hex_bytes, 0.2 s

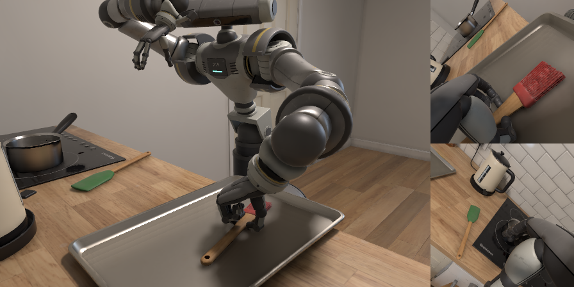R -171 53 963, 0 100 0, -72 0 -69, 81, tips 13 -10 103, 18 89 104, 3 90 105, -11 90 102, -24 88 86. L 37 306 496, 0 100 0, 84 0 -54, 7, tips 15 -25 90, 15 -52 91, 5 -38 52, -8 -35 48, -18 -34 44. Camera 307, -1 29 96, 100 3 0

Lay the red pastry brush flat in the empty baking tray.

800800800800800800000800800800800800800800800800800800800800800800800800800800800800E977F88A18417DF76584F80080080080080C800800800800
